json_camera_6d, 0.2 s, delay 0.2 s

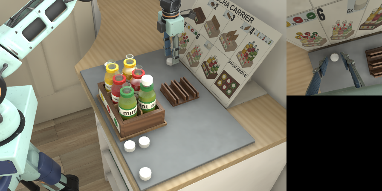R 114 -165 1186, 8 70 71, 43 62 -66, 52. Base. Camera 738, 0 -73 -68
{"arm": {"position": [0.114, -0.165, 1.186], "rotation": [0.901, -0.355, 0.250, 0.426, 0.616, -0.662], "gripper": 0.052}, "base": [0.000, 0.000, 0.000]}

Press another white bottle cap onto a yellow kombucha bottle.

{"arm": {"position": [0.115, -0.154, 1.196], "rotation": [0.901, -0.356, 0.249, 0.426, 0.616, -0.662], "gripper": 0.020}, "base": [0.000, 0.000, 0.000]}
